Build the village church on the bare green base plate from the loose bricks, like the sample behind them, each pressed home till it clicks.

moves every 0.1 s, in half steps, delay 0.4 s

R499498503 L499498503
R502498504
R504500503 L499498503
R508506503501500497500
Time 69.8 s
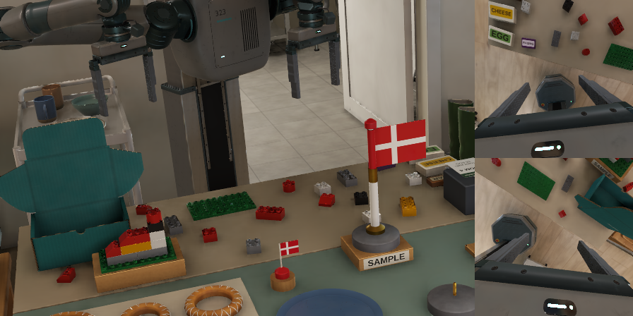C521 R417641727500600500420500440128e341590762 L536652759500600500421500439128e596577818

R513512500504502494500e506518488
R521518499506502490500e506528484
R530522499508504489500e509538476
R539528497509504487500e513542472
R549532497511504486500e517548465
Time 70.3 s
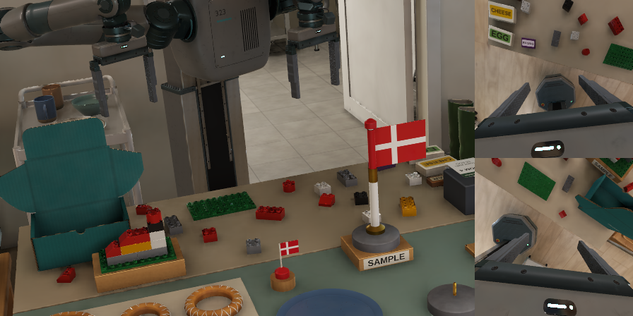C521 R417642727501600501420501440128e341590761 L536652759500600500420500439128e596577818

R557536495512504483500e521552461
R567538497515504484500e529558453 L502498504
R576540497516504483500e536558450
R587542496516502483500e544560444
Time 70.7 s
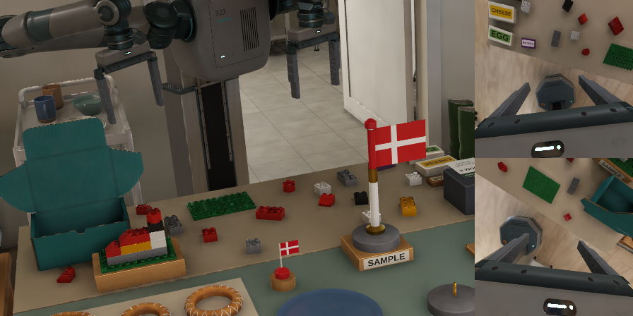C521 R422646726507600505419509441128e342595759 L536652759500600500420500439128e596577818

R596542497516502483500e551556440 Le499502498
R604542500517500485500e559550437 Le498504496
R611538501516500486500e568542433
R619536503516500488500e578532427
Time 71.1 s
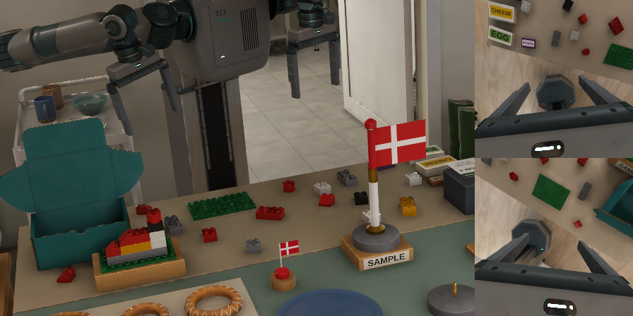C521 R432652725516598513420521444128e345603752 L536652759500600500420500439128e596577818

R622532504514498491500e587528428
R622528506513498494500e590514429
R621526507510498498500e597502430
R619522508509498500500e601490432
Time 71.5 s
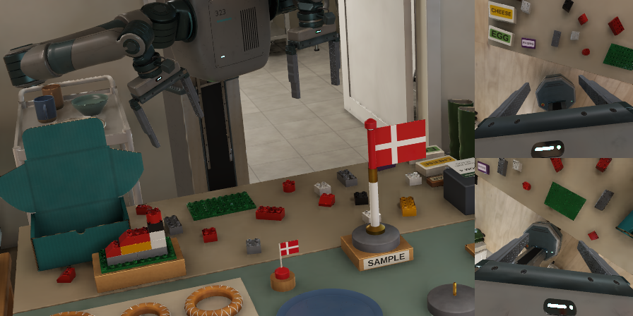C521 R448659724524594522422533447128e354611743 L536652759500600500420500439128e596577818

R614518508506498504500e609476435
R609516506502498508500e609466440
R601514503498498510500e610454448 Le501500497
R592512498494500512500e609446455
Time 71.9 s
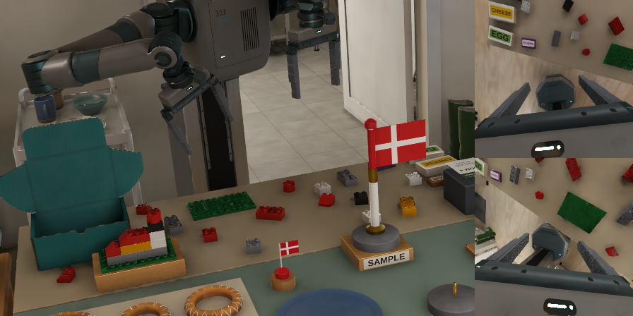C521 R467665725527592530423539449128e368614731 L536652759500600500420500439128e596577818

R582508495493500512500e606436463
R572504488489502514500e603426471
R562502482485504516500e596422479
R552498473483506515500e593416487
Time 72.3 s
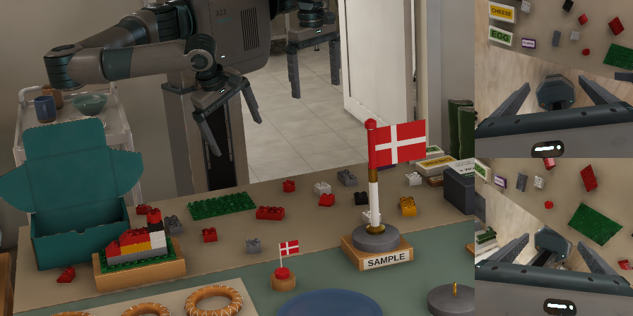C521 R484668725522592532422537449128e384610722 L536652759500600500420500439128e596577818

R543496469481506516500e582414495
R534492464480508514500e578414501
R527488459478508515500e571418506
R520484457479508512500e562422510
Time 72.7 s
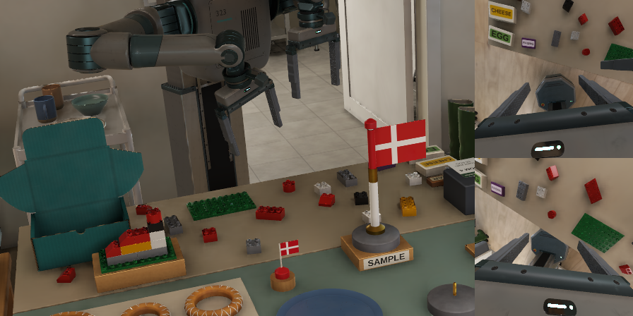C521 R496669723515595527419527448128e400599716 L536652759500600500420500439128e596577818

R514480456479508512500e557428513
R509480458480508509500e552432515
R505478460482508509500e543440515
R501480464484508508500e535452514
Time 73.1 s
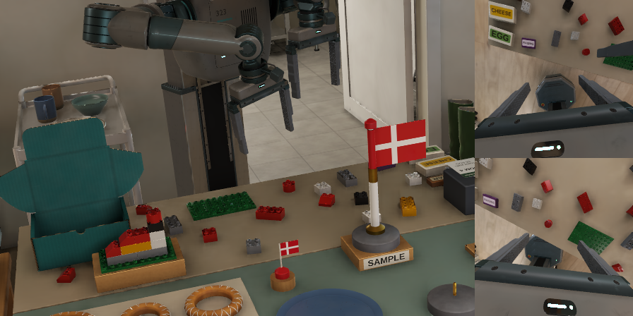C521 R501668717508598517415515449128e412585716 L536652759500600500420500439128e596577818

R501480469486506507500e530460512
R500484476489506505500e525470510
R499488485491504504500e520478508
R499492494e513488505
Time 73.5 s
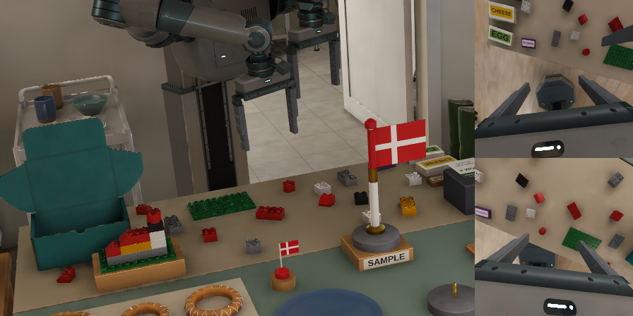C521 R503666710503600507413506452128e420574718 L536652759500600500420500439128e596577818

hold
hold
hold
hold
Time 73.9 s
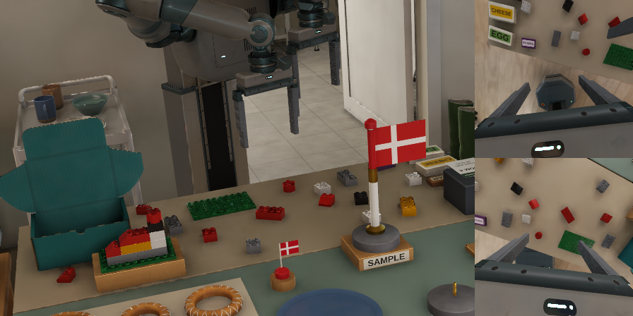C521 R503664705500600501411500454128e423568720 L536652759500600500420500439128e596577818

hold
R503496505
R501496506
hold
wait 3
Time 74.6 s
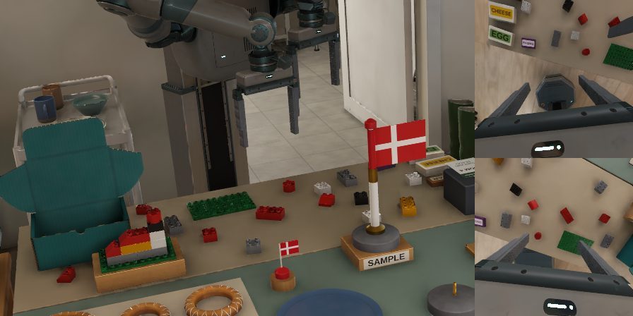C521 R503663705500600500411500454128e424567720 L536652759500600500420500439128e596577818

B501496497
B505486488
B509471476
B513458466
B516448458
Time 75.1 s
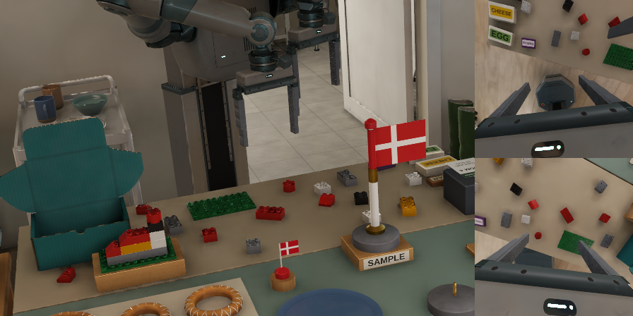C521 R503663706500600500411500454128e424567720 L536652759500600500420500439128e596577818

R492502497501500497500 B518443453
B518441452
B516445455
B514453461
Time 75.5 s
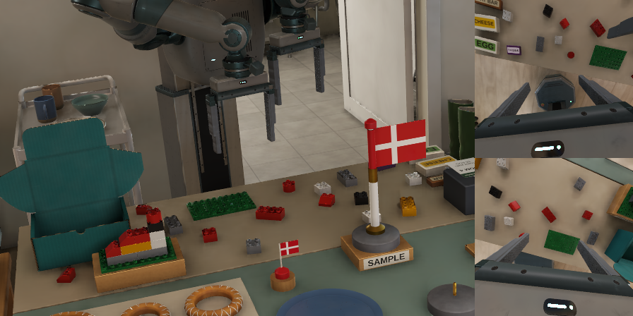C521 R483663693499600500408499461128e409567714 L520652743499600500416500446128e586577801

B511464469
R507494506 B508477480
B503490491
hold
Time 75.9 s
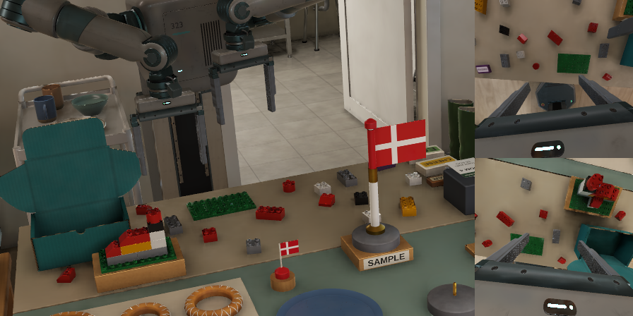C521 R443664671500600500403500474128e372567704 L486652716500600501410501457128e561577766

hold
hold
hold
hold
